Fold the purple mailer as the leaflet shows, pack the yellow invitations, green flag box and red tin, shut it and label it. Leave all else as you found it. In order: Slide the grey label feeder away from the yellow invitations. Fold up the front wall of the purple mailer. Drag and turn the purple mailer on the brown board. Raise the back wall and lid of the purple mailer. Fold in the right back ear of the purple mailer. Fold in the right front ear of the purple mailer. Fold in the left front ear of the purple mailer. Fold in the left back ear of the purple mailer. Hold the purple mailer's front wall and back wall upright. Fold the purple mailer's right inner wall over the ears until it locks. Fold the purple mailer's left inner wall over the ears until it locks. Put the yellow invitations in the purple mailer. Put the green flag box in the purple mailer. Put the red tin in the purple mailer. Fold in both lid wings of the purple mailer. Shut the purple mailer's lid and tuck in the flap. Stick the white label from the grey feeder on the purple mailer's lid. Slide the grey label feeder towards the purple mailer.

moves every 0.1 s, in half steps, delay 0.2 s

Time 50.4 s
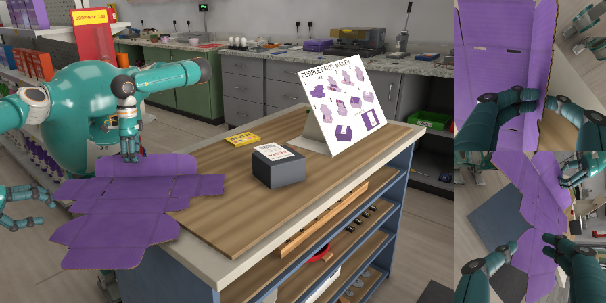C523 R382610420564557551554419522039t500471645i512527647m488528647e309576456 L419609493500599487505513599001t500521627i512503626m488502631e470552555

R496520490
R500502498498500500500
hold
hold
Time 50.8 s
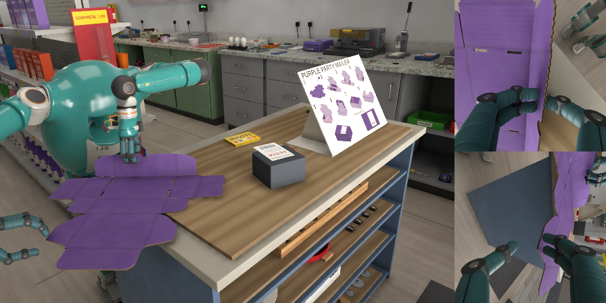C523 R379620415567557547547418533039t500471645i512527647m488528647e311580456 L419609493499599487506513599001t500521627i512504626m488503629e470553555

Lt500492497m500505497
R504498502e498490500
R520500510 L498502500
R536500518 Li500506497
R544502522 L500500500
